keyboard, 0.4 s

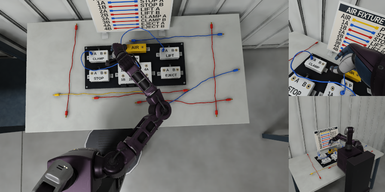R -175 1048 338, -44 90 0, -5 -2 100, 14, tips 13 21 105, 13 58 105, 5 36 62, -8 34 55, -18 32 50. Base. Camera 2113, -1 99 11, 100 1 0

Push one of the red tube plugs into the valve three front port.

> d98 r1 s44 i1 q1 l16
